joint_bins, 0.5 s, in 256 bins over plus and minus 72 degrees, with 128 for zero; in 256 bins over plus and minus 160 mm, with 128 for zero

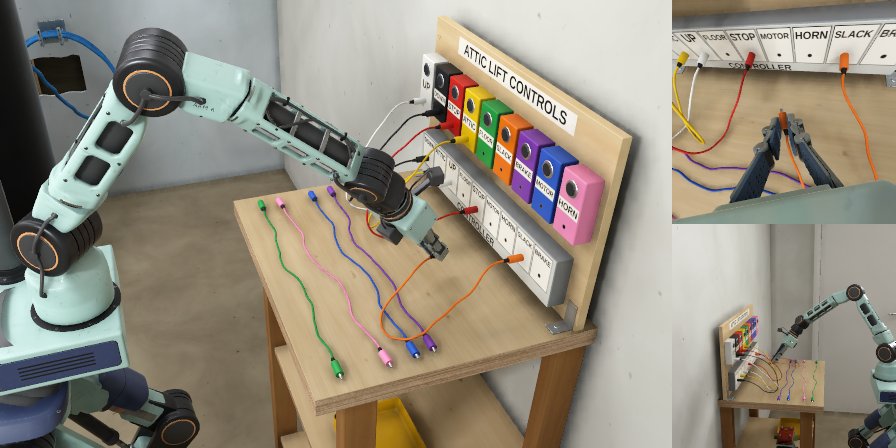R joints 35 31 21 99 33 26 -68, 666 -95 72, 57 24 -79, 39 -92 0, 13. Torso joints 269. Base. Camera 159 -1032 823, 27 79 -55, 95 -32 0

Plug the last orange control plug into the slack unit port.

90 114 95 114 102 137 195 0 128 128 128 128
